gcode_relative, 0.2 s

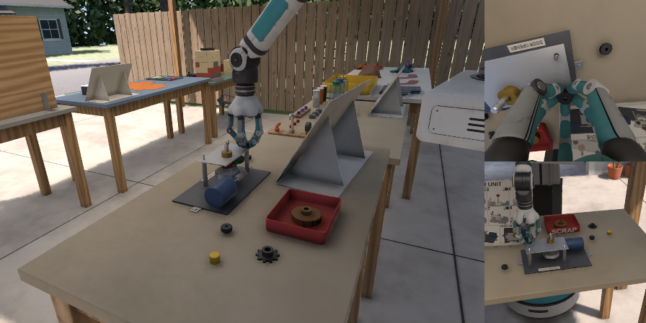R 685 21 107, 0 0 -100, -78 -63 0, 21, tips 0 -18 147, 17 -5 146, 11 15 146, -11 16 146, -18 -6 146. Camera 43 775 438, 61 -70 -37, -76 -65 -3

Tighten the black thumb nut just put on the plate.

G91 G1 X0.0 Y0.0 Z0.0 A0.0 B0.0 C-17.8 S21.7
M100 (thumb) 0.0 -7.6 3.5
M100 (index) 9.1 -3.1 4.5
M100 (middle) 5.1 9.0 5.0
M100 (ring) -5.5 7.3 4.2
M100 (little) -8.1 -3.9 4.6
